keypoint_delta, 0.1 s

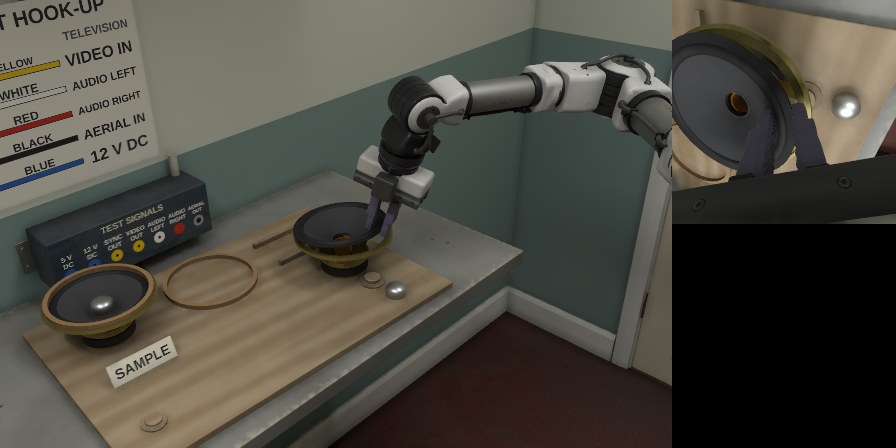R 47 555 967, -24 96 15, 86 28 -43, 16. Base. Camera 667, -2 49 87, 100 4 0

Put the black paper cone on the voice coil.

R503503499502501497494499501 B500500500
